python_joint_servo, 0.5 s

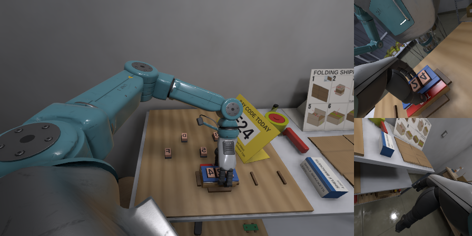R joints 20 36 -7 116 29 -86 20, 487 -316 83, 0 0 -100, 100 0 0, 96, tips 15 -12 123, 21 106 124, 4 106 125. L joints 88 45 -102 94 122 -70 -92, 395 174 73, 0 0 -100, 65 76 0, 54, tips 15 -9 125, 21 -78 125, 4 -78 125. Torso joints 348. Base. Head 49 41. Camera 109 64 553, 49 58 -65, 76 -65 0
right.servo_j([0.355, 0.626, -0.130, 2.018, 0.512, -1.495, 0.356])
right.gripper.move(0.096)
right.move_thumb(0.015, -0.012, 0.123)
right.move_index(0.021, 0.106, 0.124)
right.move_middle(0.004, 0.106, 0.125)
left.servo_j([1.540, 0.783, -1.786, 1.648, 2.134, -1.221, -1.605])
left.gripper.move(0.054)
left.move_thumb(0.015, -0.009, 0.125)
left.move_index(0.021, -0.078, 0.125)
left.move_middle(0.004, -0.078, 0.125)
torso.move(0.348)
base.move(0.000, 0.000, 0.000)
head.move(0.863, 0.710)

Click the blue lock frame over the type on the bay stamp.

left.servo_j([1.554, 0.797, -1.778, 1.655, 2.141, -1.226, -1.568])
left.gripper.move(0.058)
left.move_index(0.021, -0.082, 0.126)
left.move_middle(0.004, -0.083, 0.125)
head.move(0.862, 0.710)
